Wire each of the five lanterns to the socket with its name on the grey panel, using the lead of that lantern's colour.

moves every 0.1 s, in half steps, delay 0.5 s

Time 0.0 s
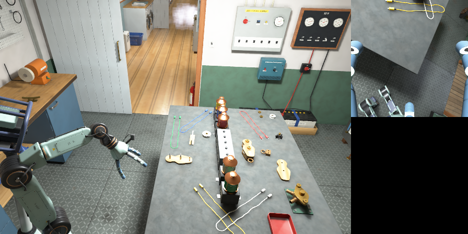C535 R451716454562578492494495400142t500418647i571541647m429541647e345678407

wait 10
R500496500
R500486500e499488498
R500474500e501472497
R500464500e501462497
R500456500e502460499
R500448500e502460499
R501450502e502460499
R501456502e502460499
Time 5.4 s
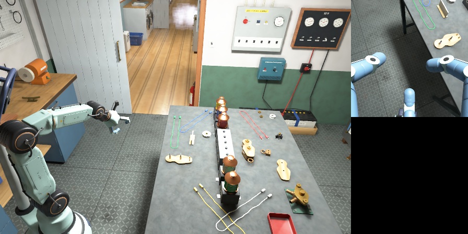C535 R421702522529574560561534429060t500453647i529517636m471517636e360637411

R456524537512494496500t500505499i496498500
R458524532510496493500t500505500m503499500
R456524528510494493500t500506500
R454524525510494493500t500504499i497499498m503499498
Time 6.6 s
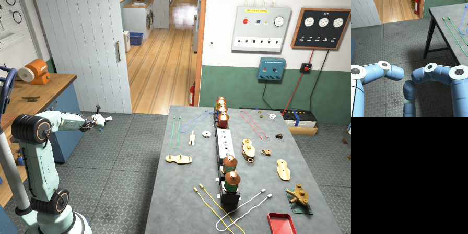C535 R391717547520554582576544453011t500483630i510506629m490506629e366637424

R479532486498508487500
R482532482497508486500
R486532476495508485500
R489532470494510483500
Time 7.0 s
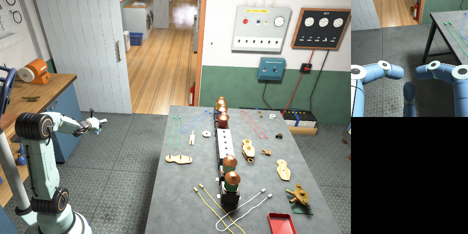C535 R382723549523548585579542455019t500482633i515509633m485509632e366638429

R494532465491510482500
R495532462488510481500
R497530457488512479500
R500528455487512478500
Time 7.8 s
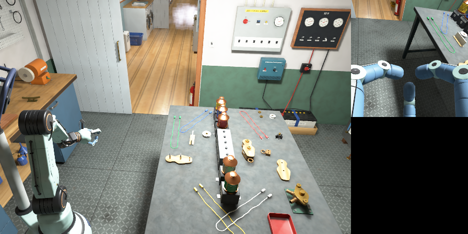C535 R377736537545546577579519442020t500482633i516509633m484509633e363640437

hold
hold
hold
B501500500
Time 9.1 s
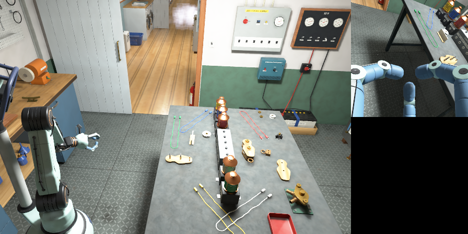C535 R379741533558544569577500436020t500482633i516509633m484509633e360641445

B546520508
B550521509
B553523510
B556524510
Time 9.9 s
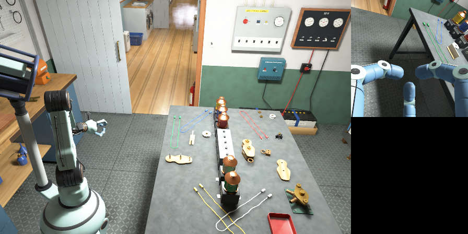C535 R381741570555544571579500439020t500482633i516509633m484509633e366641481

B567530512
B567530512
B568529512
B567529512
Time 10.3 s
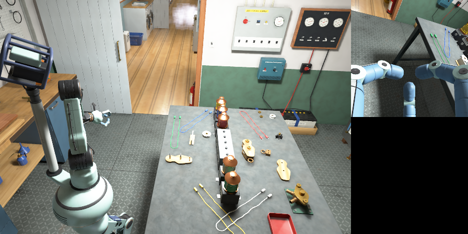C535 R381741595553544573581500441020t500482633i516509633m484509633e370641508

B567530512
B566529512
B565528512
B564528511
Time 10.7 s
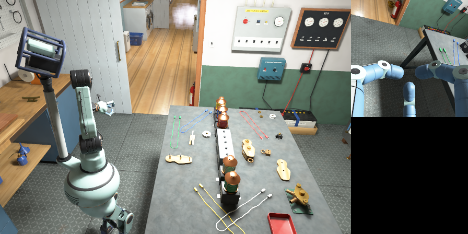C535 R381741631550544575583500445020t500482633i516509633m484509633e372641539

B561527511
B559526511
B557525510
B553523509
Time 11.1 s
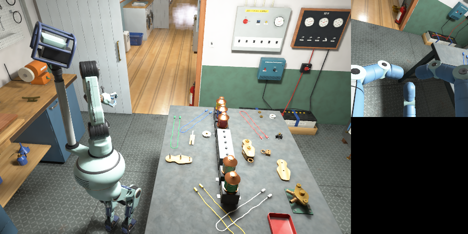C535 R379741663547544576585500448020t500482633i516509633m484509633e374641571

B550522509
B547520509
B544519508
B540517507
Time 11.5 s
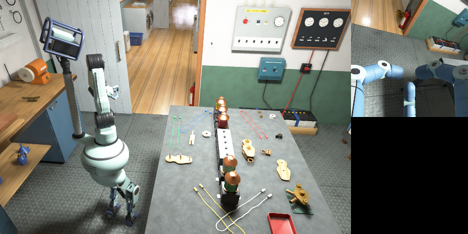C535 R376741692544544578587500451020t500482633i516509633m484509633e374641601

B535515506
B531513505
B526511505
B521509504
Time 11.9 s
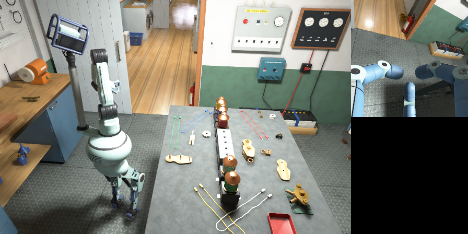C535 R373741716542544579588500453020t500482633i516509633m484509633e374641625

B516507503
B512505502
B507503501
B504502499
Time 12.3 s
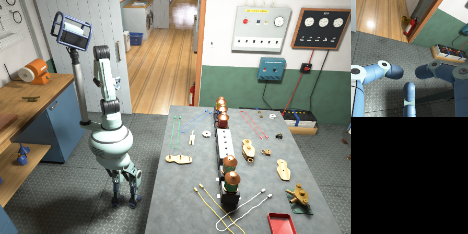C535 R371741732541544580589500455020t500482633i516509633m484509633e373641642

B508504496
B518509491
B530515485
B539519480
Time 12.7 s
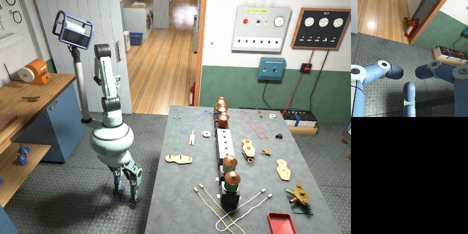C535 R370741739540544580589500455020t500482633i516509633m484509633e373641650

B546522476
B552525474
B557527472
B558527471
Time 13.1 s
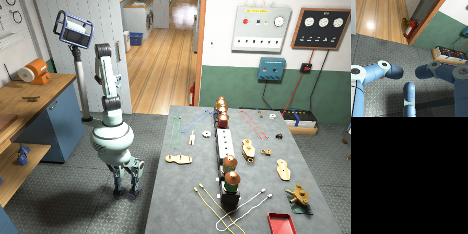C535 R372740744541544580589500454020t500482633i516509633m484509633e373641655

B560528470
B558527471
B553525473
B546522476
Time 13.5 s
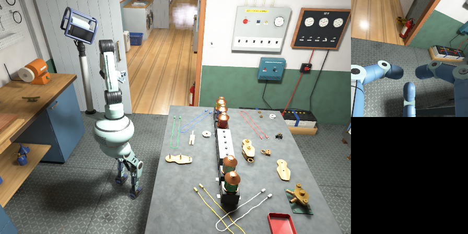C535 R379741768547544576585500447020t500482633i516509633m484509633e373641677

B539519479
B531515484
B521510489
B511505495
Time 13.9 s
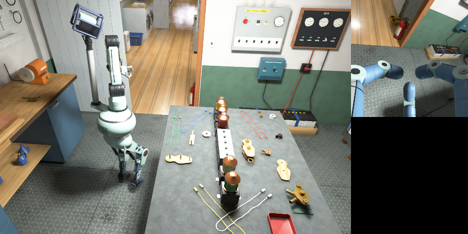C535 R390741797554545572580500440020t500482633i516509633m484509633e377641706

B504502497
B504503493
B510506486
B518510478
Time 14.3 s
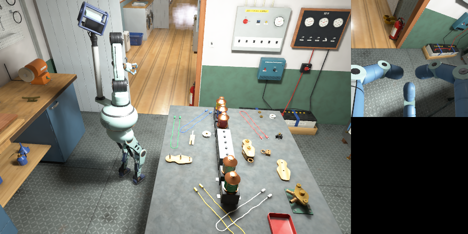C535 R399741814558545568576500435020t500482633i516509633m484509633e380641726

B524514471
B529517465
B534519459
B539521452
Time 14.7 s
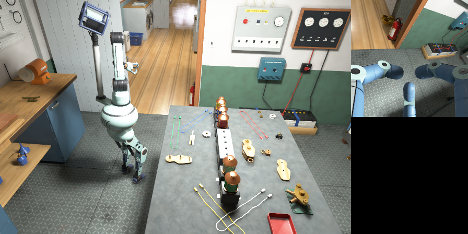C535 R401741815559544567575500434020t500482633i516509633m484509633e381641730

B543524446
R502502504 B547526441
B551527437
B555528434
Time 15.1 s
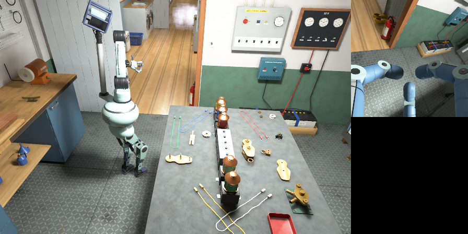C535 R413741827565544562569500427020t500482633i516509633m484509633e385641741

B557529431
B560531426
B562532424
B562532423
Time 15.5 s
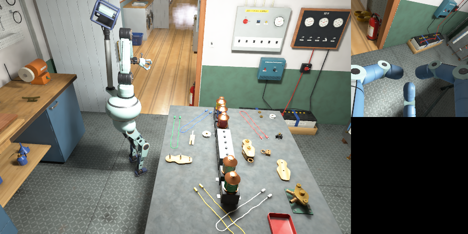C535 R437741842575544550555500417020t500482633i516509633m484509633e394641761

B563533422
B563533423
B565533421
B565533421
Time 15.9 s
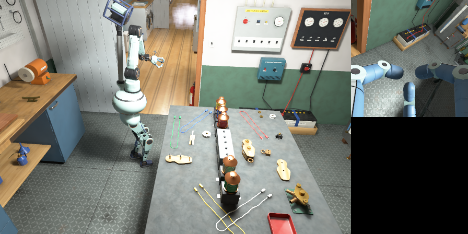C535 R471741856584544532536500407020t500482633i516509633m484509633e411641786

B562532424
B560531427
B557530429
B555529432
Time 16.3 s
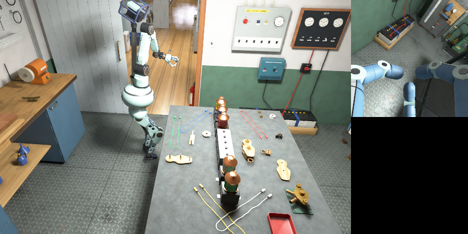C535 R509741861589544511513500401020t500482633i516509633m484509633e435641808

B550526438
B548525441
B542523448
B538521453
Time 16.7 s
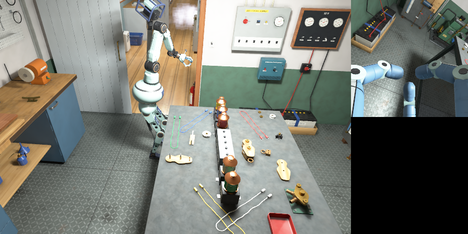C535 R548741858589544491490500401020t500482633i516509633m484509633e463641823

B532518459
B528516464
B522513472
B517510479
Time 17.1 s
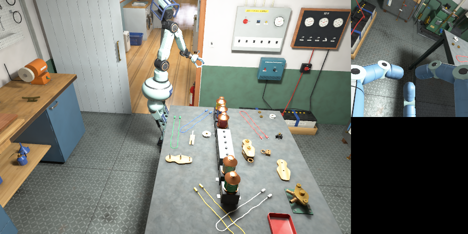C535 R579741849586544474471500404020t500482633i516509633m484509633e489641831

B511507486
B506503493
B503502496
B504503492
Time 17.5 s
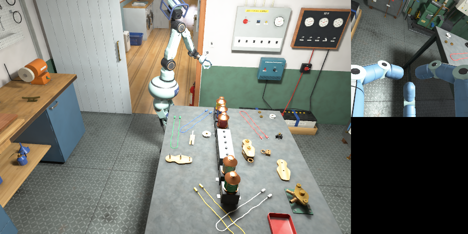C535 R597741840582545464460500408020t500482633i516509633m484509633e507641833

B509507483
B515511473
B520515464
B524517457
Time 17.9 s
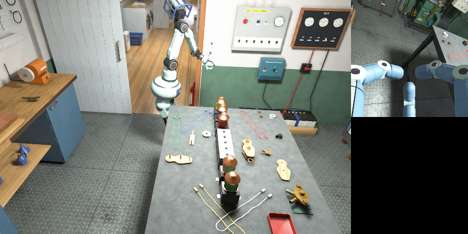C535 R602741837581544461456500410020t500482633i516509633m484509633e514641833

B527519451
B531522443
B534524437
B538526431
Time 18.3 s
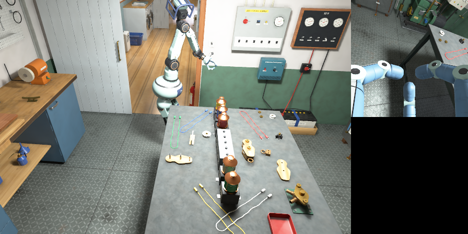C535 R608741832578544456451500413020t500482633i516509633m484509633e519641833

B541528427
B543529423
B543529422
B545530420
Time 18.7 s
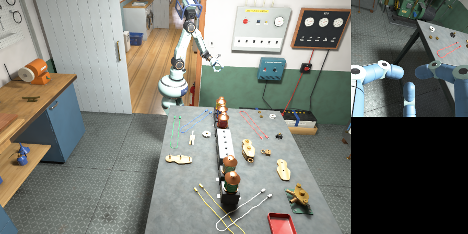C535 R622741817570544444438500422020t500482633i516509633m484509633e533641833

B545530420
B545530418
B544529420
B543529423
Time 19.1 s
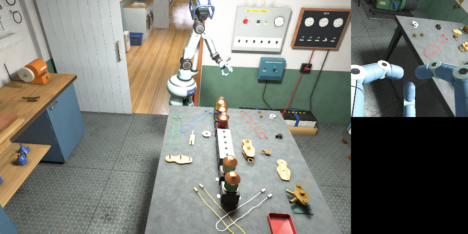C535 R639741791556544430422500438020t500482633i516509633m484509633e555641827

B542528425
B540527428
B537525433
B533523439
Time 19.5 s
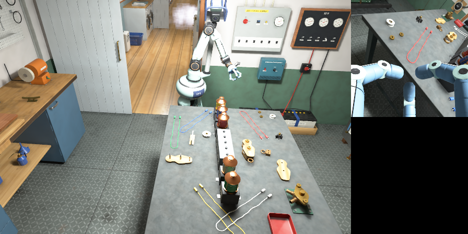C535 R650741760537544418409500459020t500482633i516509633m484509633e577641815

B529521446
B525518453
B521515461
B517513468
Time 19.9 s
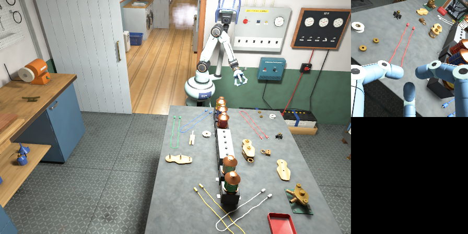C535 R653741730518545412402500480020t500482633i516509633m484509633e594641800

B512509478
B508506486
B503502494
hold
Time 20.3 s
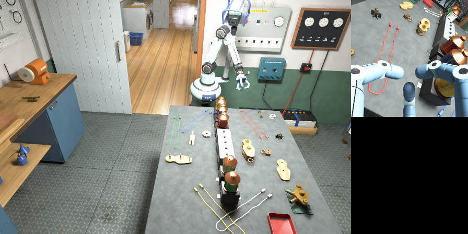C535 R650741709504544411400500496020t500482633i516509633m484509633e605641786

hold
hold
hold
hold
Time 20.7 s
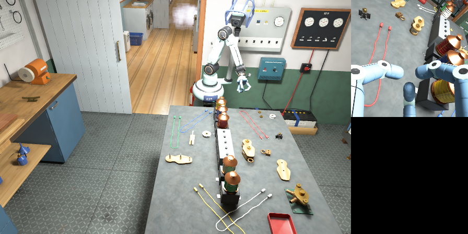C535 R649741701498545410400500502020t500482633i516509633m484509633e608641780

hold
hold
R506502499501494506500
R513504496502488513500
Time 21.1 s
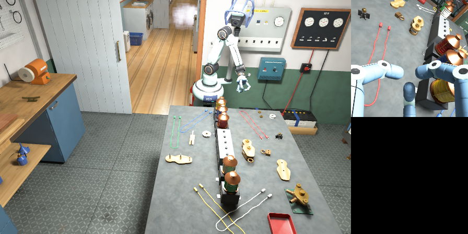C535 R648741702498544410400500502020t500482633i516509633m484509633e608641780

R523506493504478521500
R532508493503470530500
R537508493503466534500
R539510494503462537500
R539510494501460538500
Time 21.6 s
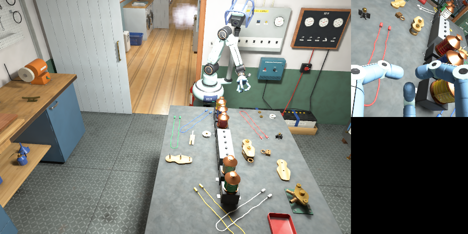C535 R649741701499545410400498500020t500482633i516509633m484509633e609641780

R538510495501460538500
R536510496501460538500
R533510499498460537500
R531510500496460538500
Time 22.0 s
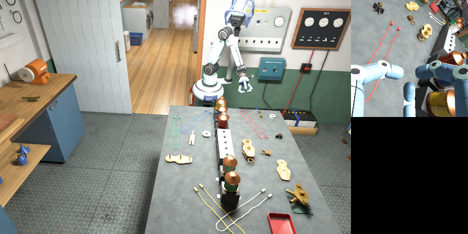C535 R654742700506547412403481484020t500482633i516509633m484509633e610641778

R531510500496458538500
R531510500495458536500
R529512499495460534500
R527512500493460535500
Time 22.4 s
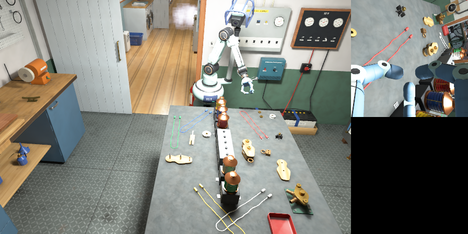C535 R664745699519551416425453455020t500482633i516509633m484509633e611642777

R526512503493460535500
R522512505493460535500
R520512504491458536500
R520512504490458534500
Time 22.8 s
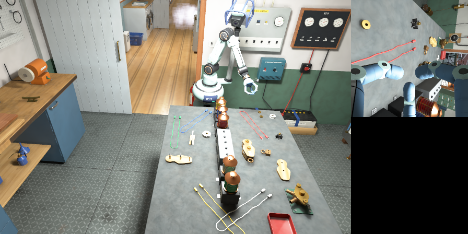C535 R671748699529555422458433438020t500482633i516509633m484509633e612643775

R520512504490458534500
R518514505490458534500
R516514505487458533500
R513514505487458533500
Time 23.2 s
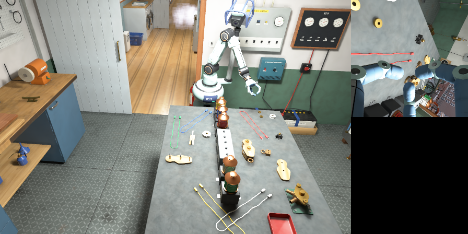C535 R677751700536559428498423436020t500482633i516509633m484509633e613644774

R512514505489458532500
R510514506489456532500
R507514505488458530500
R505520506491456531500
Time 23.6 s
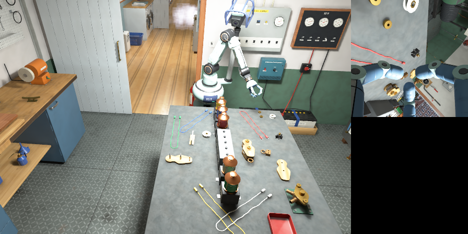C535 R682754701542564436537423448020t500482633i516509633m484509633e614644772

R502528508498458532500
R494542510516468528500
R485552514532476524500
R478548518530472525500
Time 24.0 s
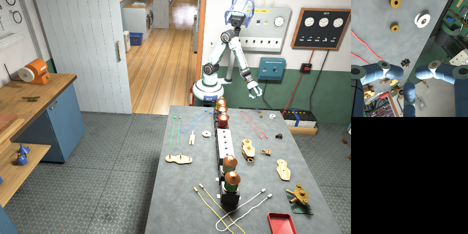C535 R684757703545569443568433472020t500482633i516509633m484509633e615645770

R477536516521464525500
R478524511509458522500
R480518505499452521500
R481514503494448519500
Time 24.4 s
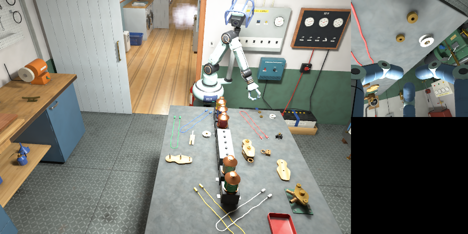C535 R684764705543579457587450496020t500482633i516509633m484509633e616647767

R481510503494448519500
R479510502494448519500
R478510500493448517500
R477508498495450516500
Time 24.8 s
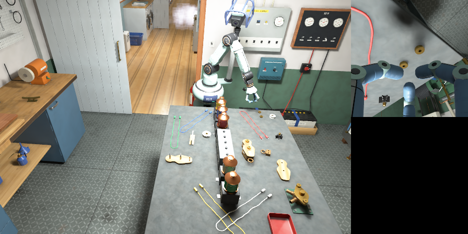C535 R679772709535592481594467513020t500482633i516509633m484509633e618650761

R475508499495448518500
R473510500495448518500
R472508498496448515500
R471506495498448514500
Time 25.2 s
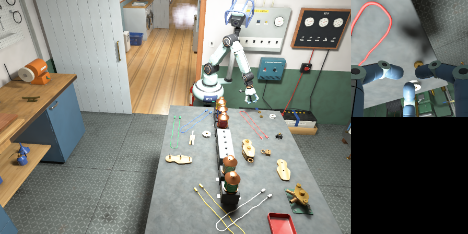C535 R674775710527596489585482550020t500482633i516509633m484509633e618651759

R469506495499448516500
R466506495500448518500
R468506494500450518500
R474514497500456513500
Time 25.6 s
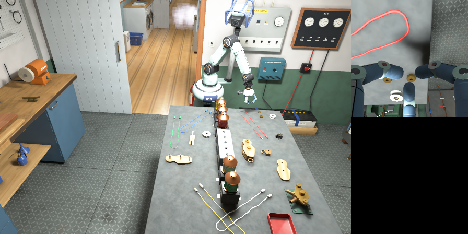C535 R669777709518598494560494580020t500482633i516509633m484509633e619652757

R485522501501466511500
R498528505501482506500
R509530509
R508520507
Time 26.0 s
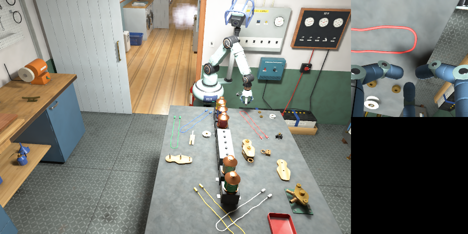C535 R661778708508600498525500597020t500482633i516509633m484509633e619653755

R504506503
hold
hold
R499514503
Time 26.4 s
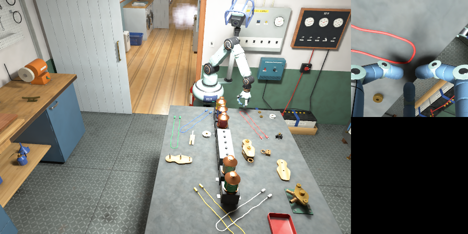C535 R658783708500600500499500600020t500482633i516509633m484509633e621656752

R501528506
R501542506
R500546504
R500540504
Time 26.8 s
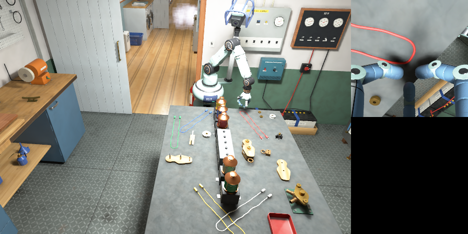C535 R659785709500600500499500600020t500482633i516509633m484509633e622657751

R499526503
R500518500
R500516500
R500510500
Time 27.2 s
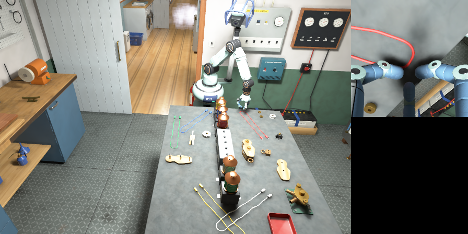C535 R659792710500600500499500600020t500482633i516509633m484509633e624659749

hold
hold
hold
R500502500
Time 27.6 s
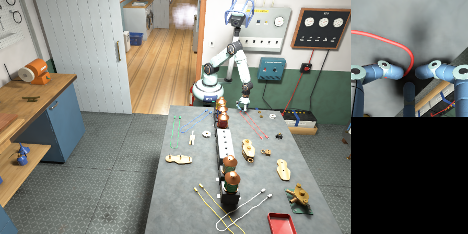C535 R659798711500600500499500600020t500482633i516509633m484509633e627663746

R500506500
R500510500
R499510498
R500500500
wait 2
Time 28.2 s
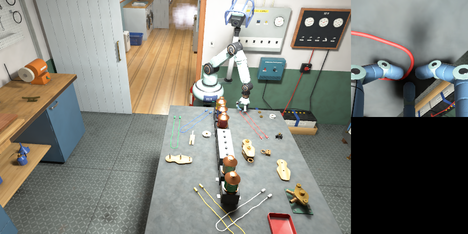C535 R659799711500600500499500600020t500482633i516509633m484509633e627664745

hold
hold
hold
R500502500t500505500i496498500m504498500
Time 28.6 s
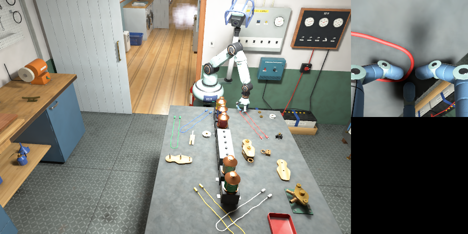C535 R659799711500600500499500600020t500482632i516509633m484509633e628664745

R500504500
Rt500505500i496498500m504498500
Rt500504500i496498500m504498500
Rt500504500i496498500m504498500
Rt500504500m504498500
Rt500504501i496498501m504498501
Rt500504501m504498501
Rt500505500i496497500
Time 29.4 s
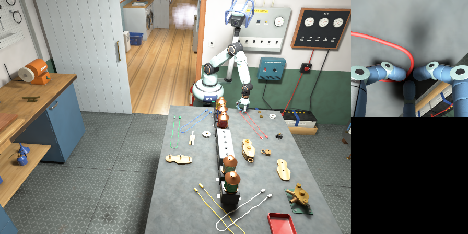C535 R659800711500600500499500600012t500486632i512507632m487507632e628664745

R500506500t500501499i498499499m502499499
Rt500504497i495497496m506497496
Rt500506496i492495494m508495494
Rt500507495i491494493m510494493
